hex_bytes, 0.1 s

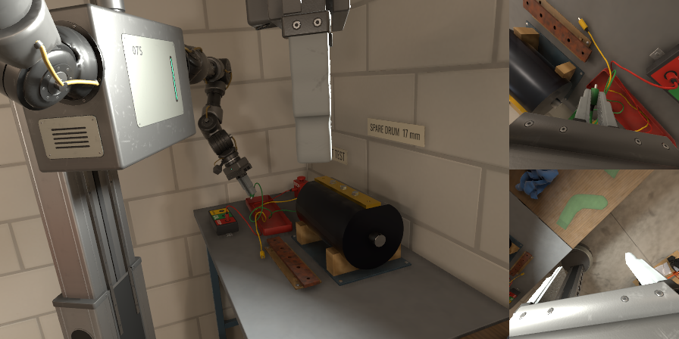R 45 43 267, 0 100 0, -21 0 -98, 110. L -49 404 1184, 45 88 -15, -56 41 72, 13. Base. Camera 577, -2 26 96, 100 9 0

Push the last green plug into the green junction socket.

8008008008008008000007C18C17D97F27168DAFFF800800800
